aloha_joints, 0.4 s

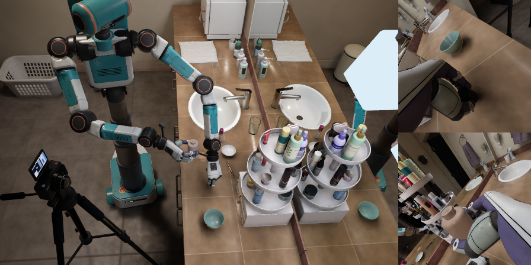R joints 44 -3 -68 73 -151 20 -88, 492 333 383, -16 94 -29, 99 16 -4, 40, tips 15 15 122, 21 69 123, 3 72 123, -12 73 120, -28 67 108. L joints 41 51 -95 54 25 1 64, 470 438 36, 0 0 -100, -100 9 0, 24, tips 15 -27 122, 24 -64 123, 6 -68 123, -8 -28 64, -17 -31 56. Torso joints 652. Camera 1401 94 1602, -62 18 -76, 23 97 4
[0.718, 0.892, -1.667, 0.934, 0.445, 0.012, 1.118, 0.25, 0.015, -0.027, 0.122, 0.024, -0.064, 0.123, 0.006, -0.068, 0.123, -0.008, -0.028, 0.064, -0.017, -0.031, 0.056, 0.773, -0.055, -1.187, 1.278, -2.628, 0.348, -1.540, 0.43, 0.015, 0.015, 0.122, 0.021, 0.069, 0.123, 0.003, 0.072, 0.123, -0.012, 0.073, 0.120, -0.028, 0.067, 0.108, 0.652]

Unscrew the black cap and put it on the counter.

[0.700, 0.855, -1.665, 0.867, 0.447, 0.044, 1.118, 0.09, 0.016, -0.043, 0.118, 0.022, -0.056, 0.121, 0.006, -0.060, 0.120, -0.008, -0.028, 0.063, -0.016, -0.031, 0.057, 0.775, -0.056, -1.187, 1.280, -2.628, 0.352, -1.539, 0.27, 0.018, 0.050, 0.111, 0.020, 0.051, 0.118, 0.005, 0.060, 0.119, -0.012, 0.069, 0.119, -0.028, 0.066, 0.108, 0.652]
